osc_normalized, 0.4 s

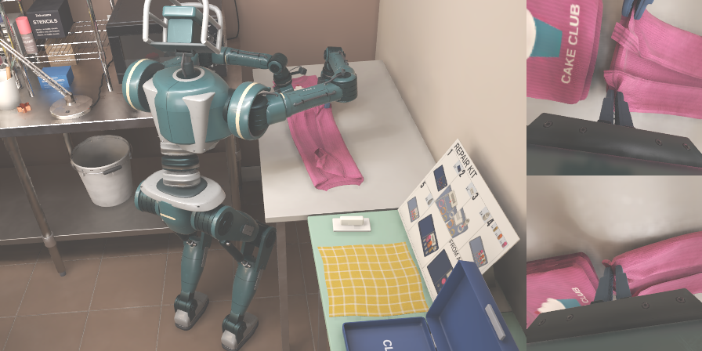R 537 -258 866, -8 9 -99, -77 -63 0, 7. L 449 -152 866, 15 -20 -97, -78 -62 1, 4. Base. Camera -1215 -1012 1973, 68 41 -61, 49 -87 -5

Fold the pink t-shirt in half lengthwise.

[0.101, 0.080, 0.180, 0.031, -0.075, 0.000, 0.88, 0.105, 0.083, 0.186, -0.011, -0.008, -0.001, 1.00, 0.000, 0.000, 0.000]
